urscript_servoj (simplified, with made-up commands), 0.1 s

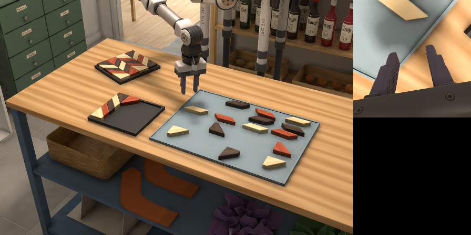R joints 43 103 -98 111 -83 79 16, 705 87 75, 4 -4 -100, 77 -64 5, 38. Torso joints 626. Base. Camera 2057 846 1009, -71 -43 -56, -51 86 -2
servoj([0.7500, 1.8053, -1.7024, 1.9341, -1.4424, 1.3858, 0.2798])
rq_move(167)
set_torso([0.626])
set_base([0.000, 0.000, 0.0000])

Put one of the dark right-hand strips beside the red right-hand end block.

servoj([0.6476, 1.7934, -1.6871, 1.9689, -1.4394, 1.3884, 0.1737])
set_base([0.000, 0.000, -0.0003])
